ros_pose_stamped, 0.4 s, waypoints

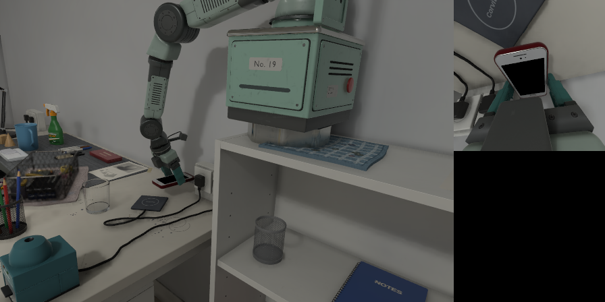R 451 -22 65, -4 -40 -91, 99 -10 0, 72. Camera -335 629 462, 62 -74 -27, -76 -65 5
pose: {position: {x: 0.4506, y: -0.0218, z: 0.0649}, orientation: {x: 0.727, y: 0.655, z: -0.153, w: 0.139}}
gripper: {position: 0.0716}

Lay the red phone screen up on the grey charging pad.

pose: {position: {x: 0.4428, y: 0.0651, z: 0.0685}, orientation: {x: 0.764, y: 0.611, z: -0.161, w: 0.131}}
gripper: {position: 0.0618}
